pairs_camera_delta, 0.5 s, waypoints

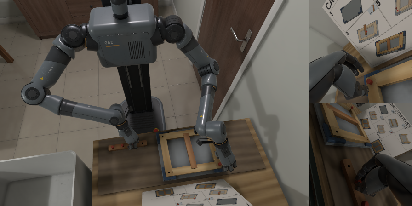R -121 220 1059, -8 62 78, 68 61 -41, 7, tips 16 34 124, 24 56 126, 6 59 125, -13 51 121. L 331 291 947, 17 46 87, -43 -76 49, 35, tips 16 -21 123, 26 -72 124, 6 -73 124, -15 -73 121. Base. Camera 1065, -3 -52 -85

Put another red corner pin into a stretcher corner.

R: position x=+13 y=-12 z=-43 grip=-7 thumb thumb_x=+1 thumb_y=+5 thumb_z=-1 index index_x=+0 index_y=-5 index_z=-1 middle middle_x=+0 middle_y=-1 middle_z=-1 ring ring_x=+0 ring_y=+0 ring_z=+0 | L: position x=+0 y=+0 z=+0 grip=-1 thumb thumb_x=+0 thumb_y=+0 thumb_z=+0 index index_x=+0 index_y=+0 index_z=+0 middle middle_x=+0 middle_y=+0 middle_z=+0 ring ring_x=+0 ring_y=+0 ring_z=+0 | base forward=+0 left=+0 turn_left=+0.0
